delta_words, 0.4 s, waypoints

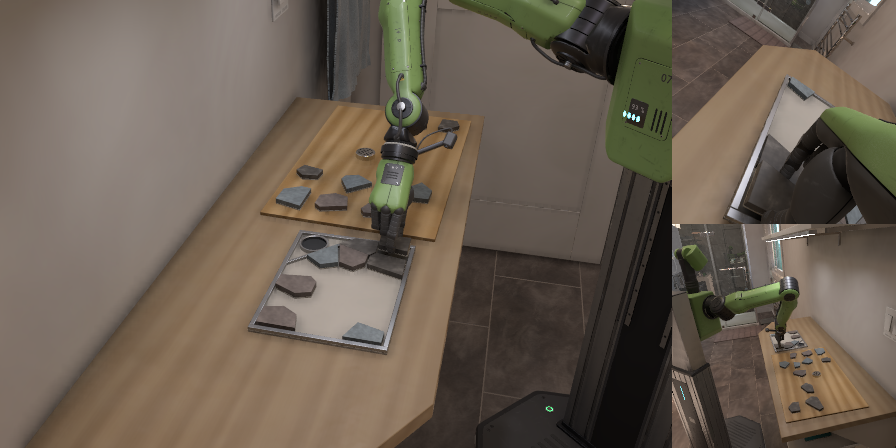R 108 697 1067, 0 100 -2, -32 -2 -95, 21, tips 16 22 124, 15 71 125, 6 45 63, -10 43 56. Base. Camera 732, 0 53 85, 100 -1 0

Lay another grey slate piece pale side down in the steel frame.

R down 4 near 2 tipaway 0 close 15t502517496i502482495m500500500r500500500 B500500500
